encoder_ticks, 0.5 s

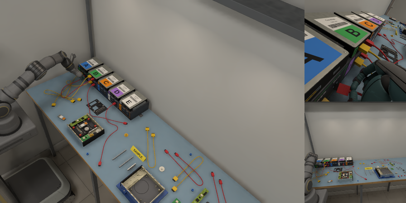R joints -3 64 40 64 102 -74 -28, 621 134 33, 37 12 -92, 7 -99 -11, 0, tips 12 30 91, 17 40 91, 6 37 53. Torso joints 564. Base. Camera -26 -1078 1203, 54 45 -72, 71 -70 10
2017,2781,2501,2781,3207,1202,1724,0,12,30,91,17,40,91,6,37,53,564,0,0,2048

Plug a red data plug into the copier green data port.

2166,2746,2586,2884,3277,1370,1728,0,16,36,88,18,34,87,6,37,53,564,0,0,2048
